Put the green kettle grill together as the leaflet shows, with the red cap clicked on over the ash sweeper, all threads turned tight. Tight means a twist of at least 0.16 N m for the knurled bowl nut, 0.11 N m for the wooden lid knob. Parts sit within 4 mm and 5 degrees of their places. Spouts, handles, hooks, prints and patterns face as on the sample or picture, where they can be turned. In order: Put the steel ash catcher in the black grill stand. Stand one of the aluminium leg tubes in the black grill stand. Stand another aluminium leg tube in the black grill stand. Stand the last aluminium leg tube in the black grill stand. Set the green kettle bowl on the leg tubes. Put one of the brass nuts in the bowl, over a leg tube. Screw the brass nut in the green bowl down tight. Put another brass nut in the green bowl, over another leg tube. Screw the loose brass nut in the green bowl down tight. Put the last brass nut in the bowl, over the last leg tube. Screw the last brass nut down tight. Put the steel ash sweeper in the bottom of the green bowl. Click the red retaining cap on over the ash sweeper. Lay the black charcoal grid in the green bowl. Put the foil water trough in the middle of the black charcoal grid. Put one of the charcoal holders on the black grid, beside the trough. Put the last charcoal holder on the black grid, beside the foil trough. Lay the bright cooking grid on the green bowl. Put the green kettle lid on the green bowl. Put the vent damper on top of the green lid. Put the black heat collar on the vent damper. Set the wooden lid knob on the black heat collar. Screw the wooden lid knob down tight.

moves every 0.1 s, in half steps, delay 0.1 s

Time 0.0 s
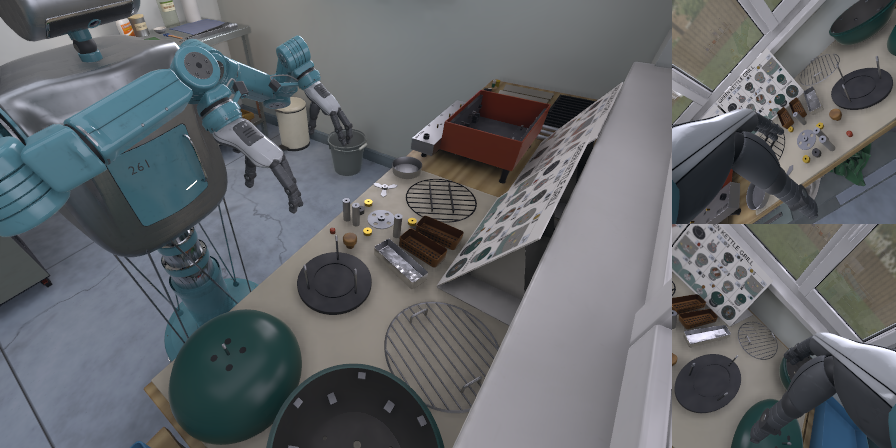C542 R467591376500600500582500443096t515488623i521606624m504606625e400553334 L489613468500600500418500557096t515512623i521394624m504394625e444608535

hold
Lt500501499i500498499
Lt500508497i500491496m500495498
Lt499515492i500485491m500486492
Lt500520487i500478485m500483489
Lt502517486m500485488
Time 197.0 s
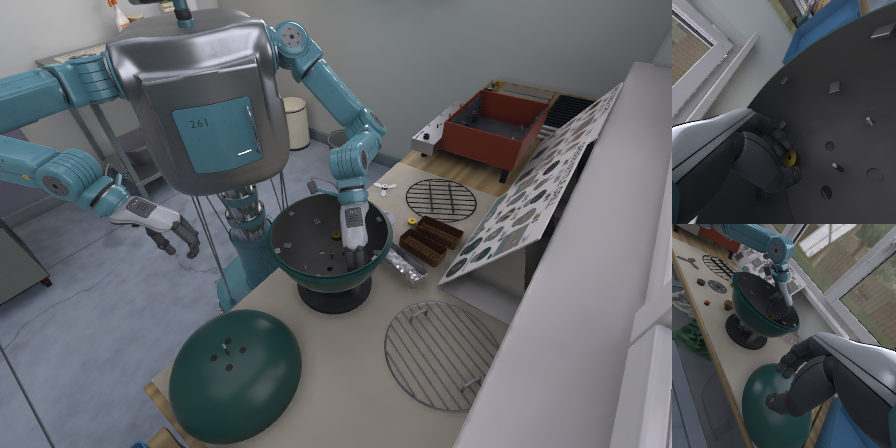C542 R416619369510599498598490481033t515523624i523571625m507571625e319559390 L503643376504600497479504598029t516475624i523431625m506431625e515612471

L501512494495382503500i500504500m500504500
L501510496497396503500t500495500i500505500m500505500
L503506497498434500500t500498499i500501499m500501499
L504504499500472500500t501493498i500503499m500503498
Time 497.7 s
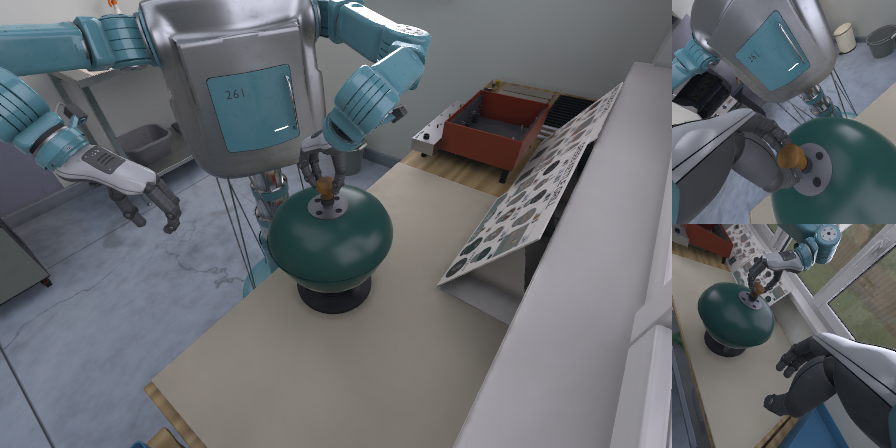C542 R424585352500600501599500483039t515520625i524573625m506574625e340531393 L491594385500600500576500436031t515475624i524428625m507430625e531552432

L502500500500502500500t500493499i499504500m500505499
L502500502500508500500t500498500i500501500m500502500
L503500503500510500500t500501500i500499500m500499500
L503502503500500500500t500501500
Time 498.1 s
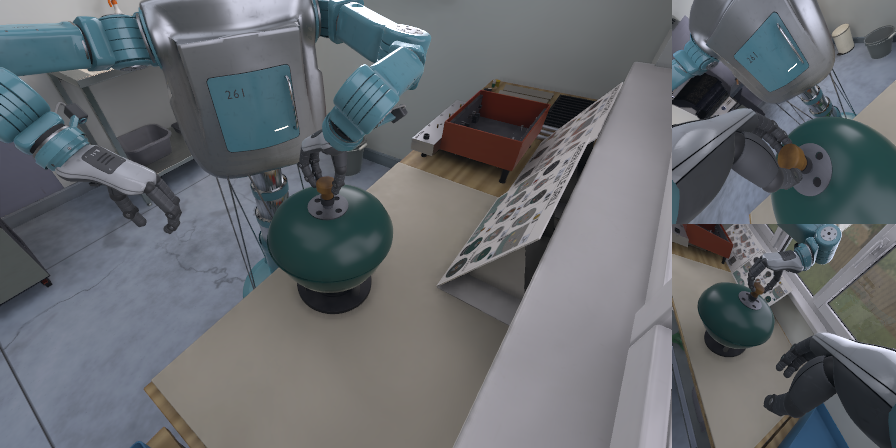C542 R424585352500600501599500483039t515520625i524573625m506574625e340531393 L491594386499600500574500433033t515476624i524427625m506429626e530551432

L503502503500482500500t501502500i500498500m500498500
L504502501500446500500t501502500i500497500m500498500e550506530
L504500501500412500500t501506500i500495500m500494500
L504500501500396500500t500506500i500497500m500494499e587506566
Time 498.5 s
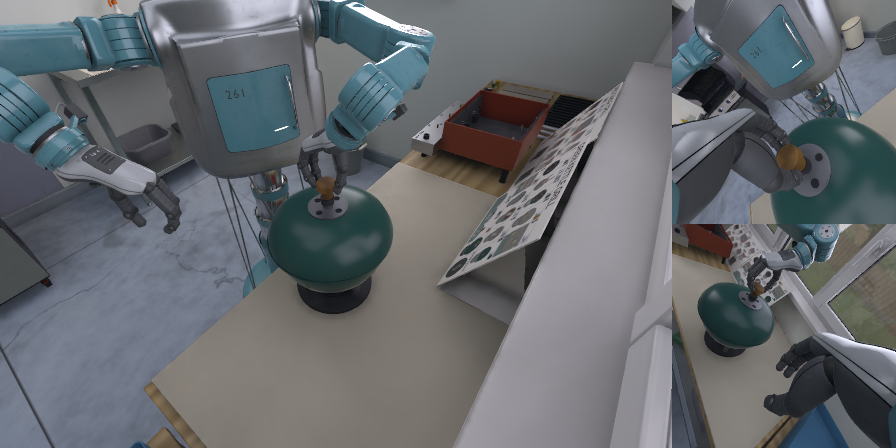C542 R424585352500600501599500483039t515520625i524573625m506574625e340531393 L492594386500600499588499453038t515479624i524425625m506426626e539553438

L502500502500394500500m500495499
L498500502500394502500m500499500
L497498503500396502500
L498498502498400502500e545476555
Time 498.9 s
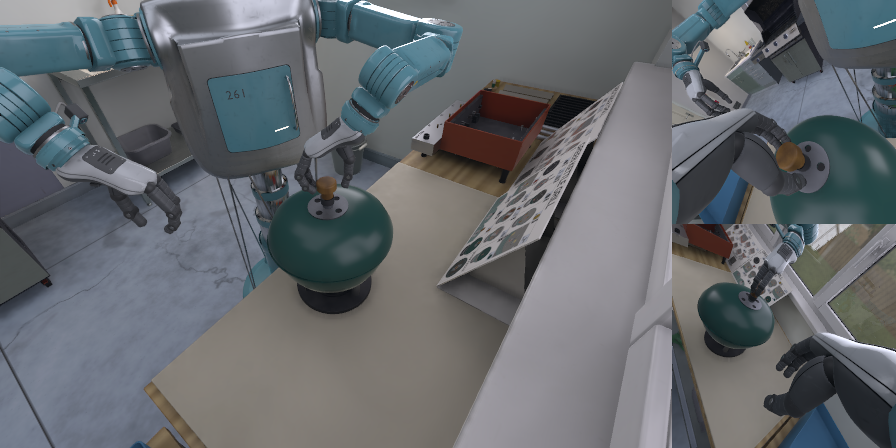C542 R424585352500600501599500483039t515520625i524573625m506574625e340531393 L492594386501600500596499527047t515484624i524422625m506421625e554552451

L498498502498406502500m500501500
L497500503498408502500
L497500503500408502500e506496507
L496500501500404502500
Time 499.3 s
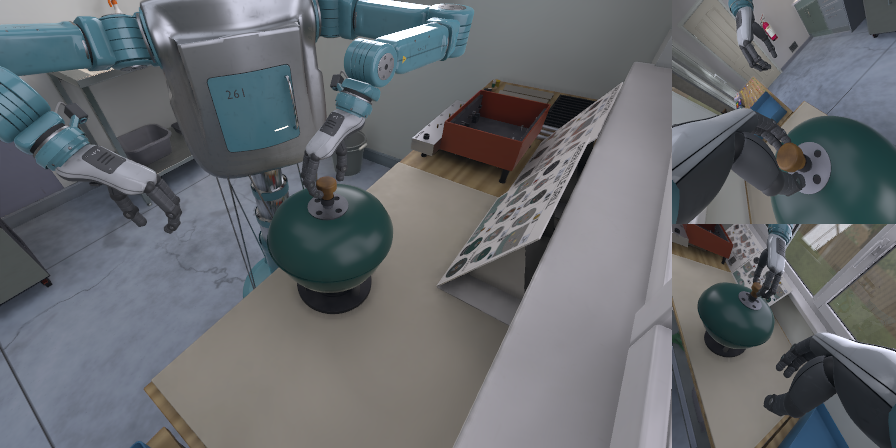C542 R424585352500600501599500483039t515520625i524573625m506574625e340531393 L492594387501600500558499582047t515484624i524422625m506422625e558548456

L498500498500400502500
L497498497500396500500
L497498497500394500500
L499500496498416498500t500495500i500505500m500505500
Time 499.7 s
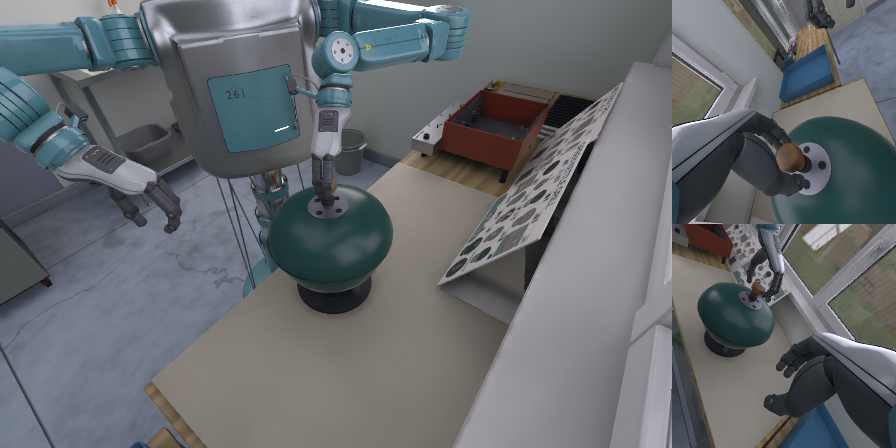C542 R424585352500600501599500483039t515520625i524573625m506574625e340531393 L491594387500600501490499599047t515484624i524422625m506422625e551549447

L501500496498456498500e471494470
Li500505500m500505500
L502500500502498500500t500496500i500505500m500505500
Lt500496500i500505500m500505500
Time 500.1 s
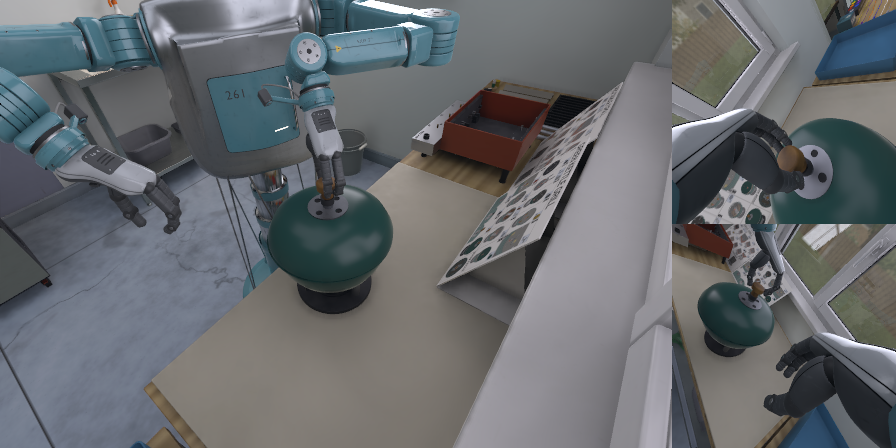C542 R424585352500600501599500483039t515520625i524573625m506574625e340531393 L491594386500600500461500592037t515480624i524427625m506427625e547548444

Lt500499500i500505500m500505500
Lt500501500i499500500m500502500
L500500500500504500500t501490498i499504499m500504498
L498504502500524500500t502479495i499509498m500508497
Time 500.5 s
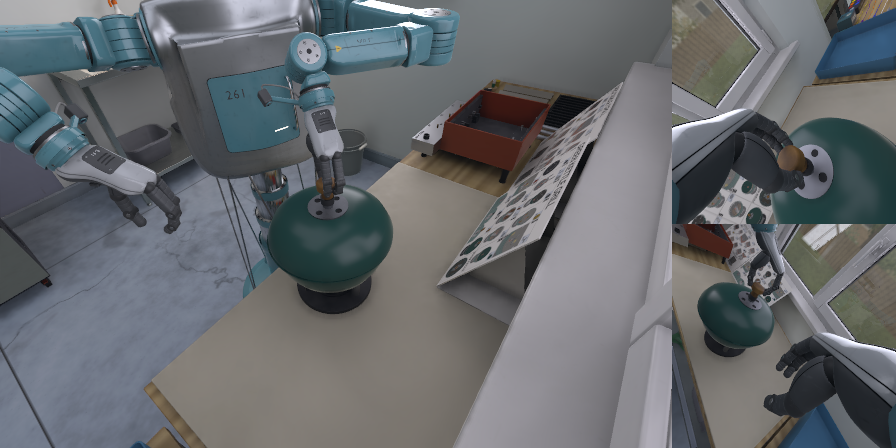C542 R424585352500600501599500483039t515520625i524573625m506574625e340531393 L491594386500600500461500592034t515480625i524430626m506431626e547548443

L498508502500544500500t502472492i499513496m499512495
L500506500500556500500t502474493
L500506500500556502500i498514497m500513496
L500506500500536502500i498513497m500512496
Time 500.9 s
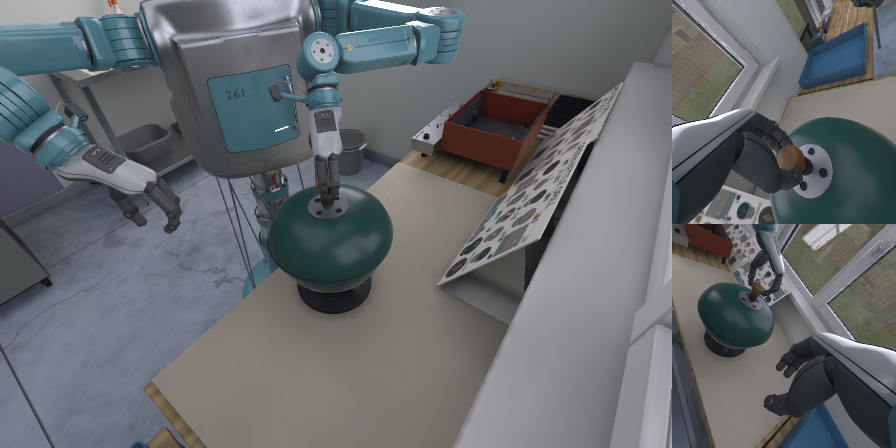C542 R424584352500600501599500483039t515520625i524573625m506574625e340531393 L491594386501600500486500599031t515477624i524431625m506431625e551548448

Lt502474492
hold
hold
L500506500500524500500
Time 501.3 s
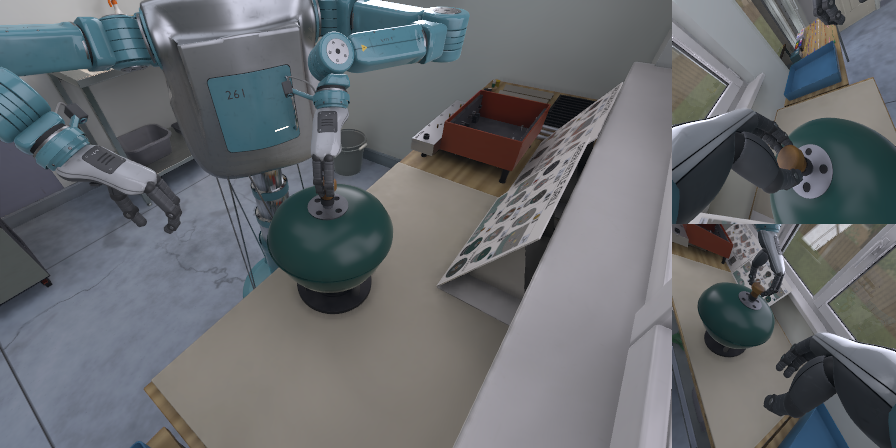C542 R424585352500600501599500483039t515520625i524573625m506574625e340531393 L491594386500600500502500600031t515477624i524431625m506432625e554549451

L500506500502548500500e517496523
L502506502502558500500
L502506500500554500500
L500506500500534500500
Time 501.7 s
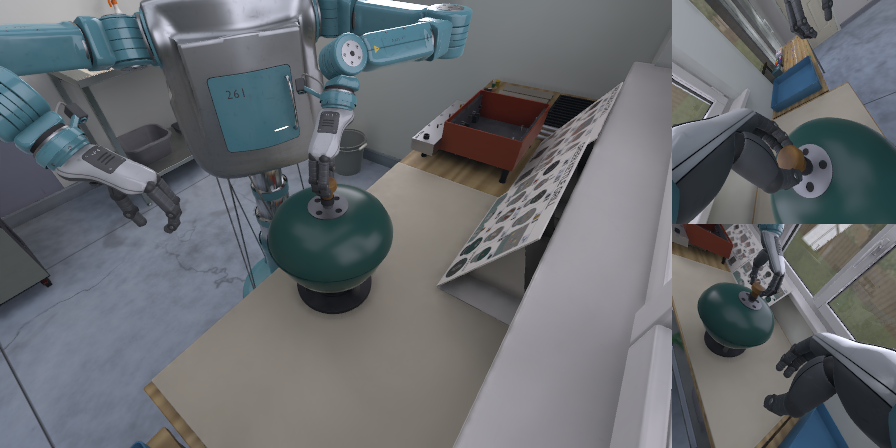C542 R424585352500600501599500483039t515520625i524573625m506574625e340531393 L491594386500600500533500594030t515477624i524431625m506431625e557548455

L502506500500514500500
hold
hold
L500506502502522500500
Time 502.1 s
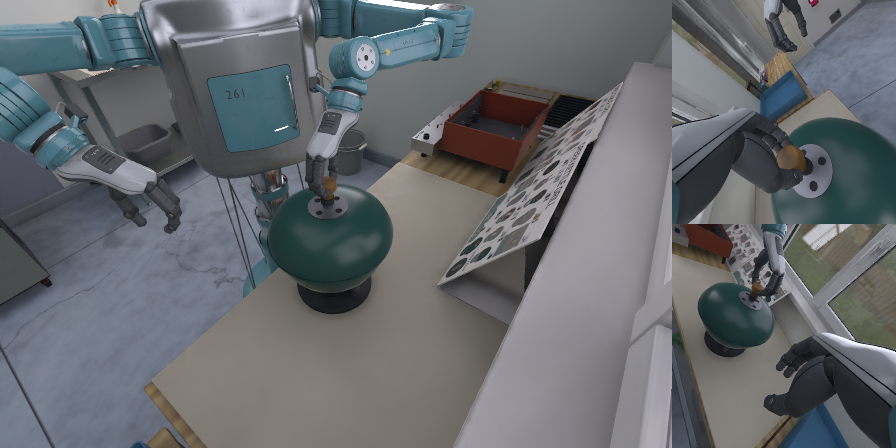C542 R424585352500600501599500483039t515520625i524573625m506574625e340531393 L491594386500600499543501590030t515477624i524431625m506432625e557548456

L500506502502546500500
L502506502500558500500
L502506502500554500500
L502506500500536500500
